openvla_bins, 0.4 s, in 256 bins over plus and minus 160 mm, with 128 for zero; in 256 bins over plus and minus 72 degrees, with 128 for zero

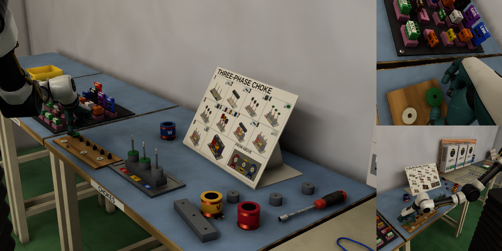R -397 25 1751, 1 94 35, 14 -34 93, 27, tips 16 17 107, 16 76 108, 6 44 74, -10 40 66, -21 39 60. Base. Camera 663, -1 -94 -35

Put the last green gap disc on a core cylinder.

128 139 132 129 128 128 73 128 128 128 128 128 128 128 128 128 128 128 128 128 128 128 128 128 128
